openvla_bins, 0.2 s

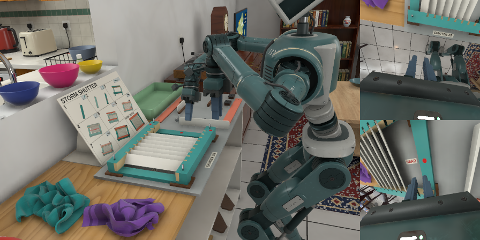R 36 -9 1351, -10 100 -1, 32 4 94, 15. L 114 -19 963, 6 92 39, 41 -38 83, 18. Base. Camera 616, -5 -92 -39

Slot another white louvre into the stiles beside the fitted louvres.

151 116 153 162 130 116 34 128 128 128 128 128 128 41 128 128 128
